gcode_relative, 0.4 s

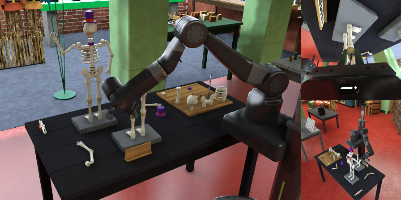R 392 474 152, 25 -55 -79, 91 41 -1, 22. Base. Camera -631 1096 814, 74 -52 -44, -56 -83 3

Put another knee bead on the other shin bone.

G91 G1 X0.5 Y0.5 Z-0.5 A0.0 B0.0 C0.0 S37.4
